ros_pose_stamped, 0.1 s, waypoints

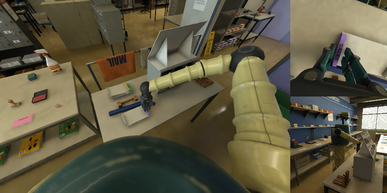R 565 62 66, 0 0 -100, -58 82 0, 29. Base. Head 8 51. Camera 126 10 764, 62 8 -78, 14 -99 0
pose: {position: {x: 0.5653, y: 0.0616, z: 0.0655}, orientation: {x: -0.304, y: 0.953, z: -0.002, w: 0.000}}
gripper: {position: 0.0293}
base: {forward: 0.0000, left: 0.0000, turn_left: 0.000}
head: {pan: 0.136, tilt: 0.897}

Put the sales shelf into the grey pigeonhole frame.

pose: {position: {x: 0.5649, y: 0.0608, z: 0.0440}, orientation: {x: -0.303, y: 0.953, z: 0.003, w: 0.002}}
gripper: {position: 0.0296}
base: {forward: -0.0001, left: 0.0000, turn_left: -0.001}
head: {pan: 0.138, tilt: 0.897}
